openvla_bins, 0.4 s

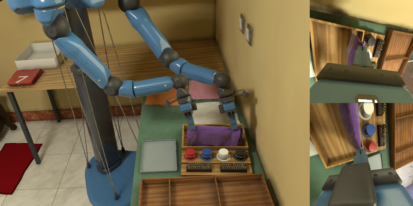R 175 113 1425, 28 94 18, -12 23 -97, 2. L 367 109 1399, 29 94 19, -13 24 -96, 2. Base. Camera 1798, -9 -84 -54

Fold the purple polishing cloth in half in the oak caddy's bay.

128 128 128 128 128 128 6 128 128 128 128 128 128 4 128 128 128
